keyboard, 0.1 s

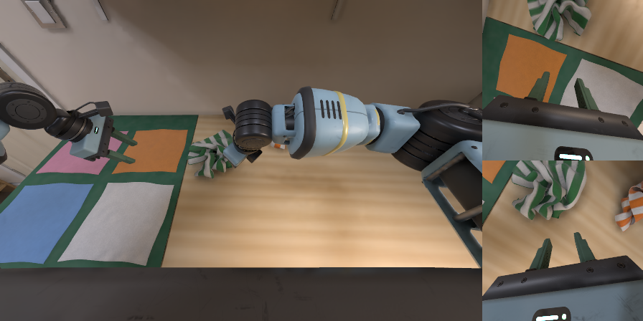R -3 385 323, -13 91 40, 69 -21 69, 44. L -327 355 317, 32 91 28, 16 24 -96, 50. Base. Head 0 52. Camera 1305, 0 78 62, 100 0 0

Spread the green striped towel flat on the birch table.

R> a14 f2 w2 e3 j1 L> a3 f1 w5 k1 q1
